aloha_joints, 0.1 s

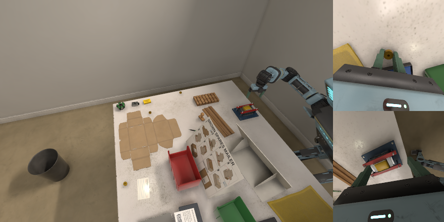R joints 151 66 -98 97 -78 105 -64, 501 -414 158, 0 0 -100, -99 -11 0, 100. L joints 118 57 -71 43 78 -95 62, 580 624 15, 0 0 -100, 98 -22 0, 25. Torso joints 262. Base. Camera 1155 592 1107, 6 -65 -75, -100 -5 -3
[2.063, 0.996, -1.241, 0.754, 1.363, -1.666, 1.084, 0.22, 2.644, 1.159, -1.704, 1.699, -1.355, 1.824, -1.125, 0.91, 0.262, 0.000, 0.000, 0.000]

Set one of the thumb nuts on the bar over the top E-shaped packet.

[2.069, 0.996, -1.240, 0.756, 1.360, -1.673, 1.085, 0.00, 2.644, 1.160, -1.704, 1.699, -1.355, 1.824, -1.126, 0.91, 0.262, 0.000, 0.000, 0.000]
